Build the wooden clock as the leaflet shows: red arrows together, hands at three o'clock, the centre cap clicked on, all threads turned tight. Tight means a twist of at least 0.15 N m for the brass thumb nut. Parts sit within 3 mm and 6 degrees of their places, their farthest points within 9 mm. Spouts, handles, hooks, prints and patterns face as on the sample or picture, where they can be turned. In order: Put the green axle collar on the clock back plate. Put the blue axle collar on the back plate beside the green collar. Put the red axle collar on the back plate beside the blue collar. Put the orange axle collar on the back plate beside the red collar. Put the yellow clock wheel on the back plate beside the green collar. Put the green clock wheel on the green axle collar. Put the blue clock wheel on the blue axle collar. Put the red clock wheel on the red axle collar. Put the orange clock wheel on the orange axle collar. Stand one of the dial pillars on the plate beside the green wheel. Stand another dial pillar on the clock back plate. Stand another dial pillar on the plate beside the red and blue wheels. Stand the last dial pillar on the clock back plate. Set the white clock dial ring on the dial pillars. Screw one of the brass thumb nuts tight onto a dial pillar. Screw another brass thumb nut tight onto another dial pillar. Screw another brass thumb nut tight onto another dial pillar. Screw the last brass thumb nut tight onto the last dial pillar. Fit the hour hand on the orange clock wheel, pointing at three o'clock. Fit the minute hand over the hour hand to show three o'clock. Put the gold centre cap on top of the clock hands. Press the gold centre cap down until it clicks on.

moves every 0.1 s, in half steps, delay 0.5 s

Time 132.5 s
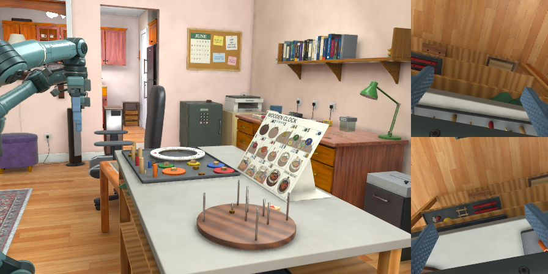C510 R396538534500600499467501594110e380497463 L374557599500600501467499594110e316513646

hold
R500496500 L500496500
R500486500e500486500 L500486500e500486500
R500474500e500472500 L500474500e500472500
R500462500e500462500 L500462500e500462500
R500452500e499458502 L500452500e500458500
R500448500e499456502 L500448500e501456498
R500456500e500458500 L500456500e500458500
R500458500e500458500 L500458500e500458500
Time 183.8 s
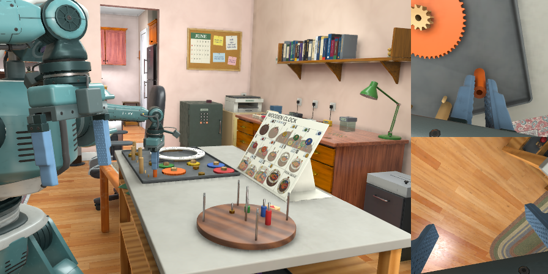C510 R454538379511599496534500594110e390492333 L451596599501600500486500401014e380535575

L558476418e558500521
L557478420
L558478421
L558478421
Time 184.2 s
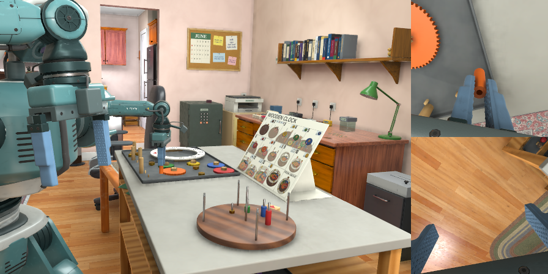C510 R453539379511599496534500594110e390492333 L460588586501600500486500401014e384533577

L557478420e585500512
L557478420498498499500e589502507
L558476418e596498502
L557478420e599496495
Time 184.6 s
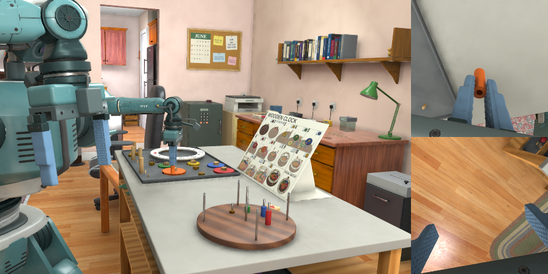C510 R454538379511599495534500594110e390492333 L472583568501600500487500401014e396533582

L556480421e601496486
L557478420500498500500
L557478420
L557478420
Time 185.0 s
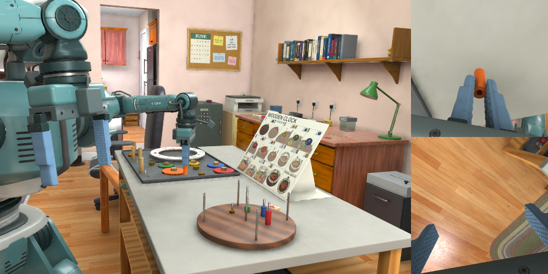C510 R454538379511599495534500594110e390492333 L483578553501600500487500401014e415532584

L557480420
L556480421
L558480418
L555480419498498499500
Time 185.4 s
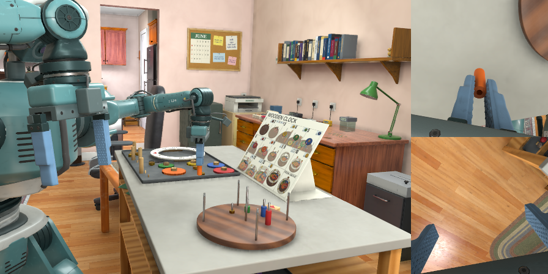C510 R453538379511599495534500594110e390492333 L497573533501600500488500401014e437531582

L555482419
L557482420e568482429
L556484421500500500500e560482428
L552488426
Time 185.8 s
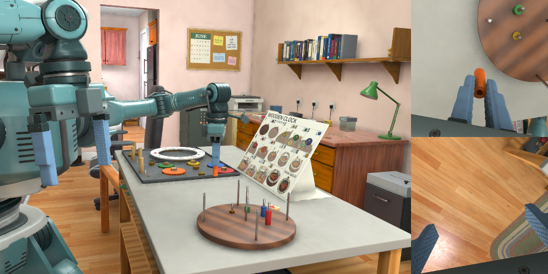C510 R454538379511599495534501594110e390492333 L509568515501600500488500401014e459529572

L540498445
L526504464
L511504483
hold
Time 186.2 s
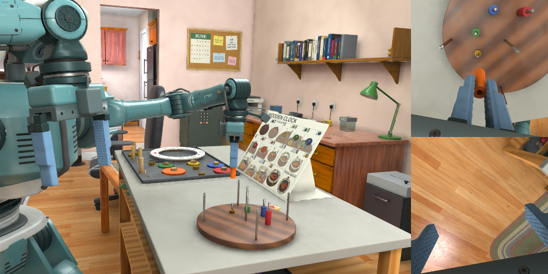C510 R454539379511599495534501594110e390493333 L522564497500600500490500401014e475527558

L500500500
hold
hold
L499504502
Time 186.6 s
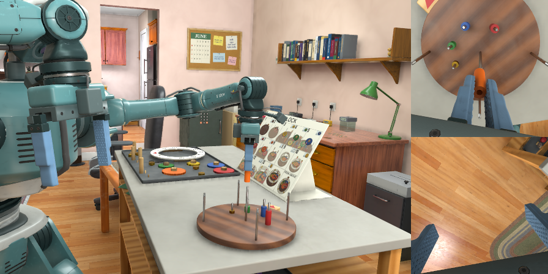C510 R454538379511599496534500594110e390492333 L529563486500600500489500401014e484526545

L500510503
L500512503
L502512501
L500510500
L500510500
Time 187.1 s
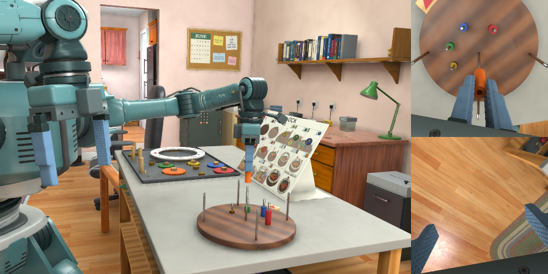C510 R454538379511599496534500594110e390492333 L529563486501600500489500401014e484526544

L500512500
L500510500
hold
hold
